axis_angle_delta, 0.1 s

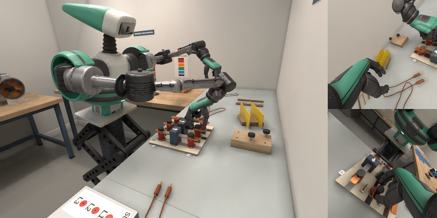R 481 34 866, -1 0 -100, -100 -10 1, 34, tips 15 22 125, 23 71 125, 7 71 125, -10 40 66, -22 39 60. L 462 333 992, 0 0 -100, -94 34 0, 32, tips 15 -24 125, 23 -70 125, 6 -70 125, -10 -40 66, -22 -39 59. Base. Camera 701 -630 1216, -47 81 -36, 88 48 -6

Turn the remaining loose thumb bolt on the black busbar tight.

right position: 0.2 -0.1 0.1; rotation: -0.08 -0.06 1.00 9.5; gripper: 3.4; thumb: 0.0 0.0 0.0; index: 0.0 -0.1 0.0; middle: 0.0 0.0 0.0; ring: 0.0 0.0 0.0; little: 0.0 0.0 0.0
left position: 0.0 0.0 0.0; gripper: 3.1; thumb: 0.0 0.0 0.0; index: 0.0 0.1 0.0; middle: 0.0 0.0 0.0; ring: 0.0 0.0 0.0; little: 0.0 -0.1 0.0
base: 0.0 0.0 0.0
